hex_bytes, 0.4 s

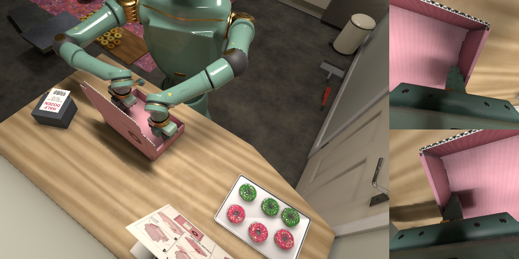R -241 842 616, -16 98 13, 77 21 -60, 0. L -43 845 460, 15 98 -12, 78 -19 -60, 0. Base. Camera 873, 7 85 52, 100 -8 0

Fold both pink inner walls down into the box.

80281B88E800800800FFF8017EB893800800800FFF800800800
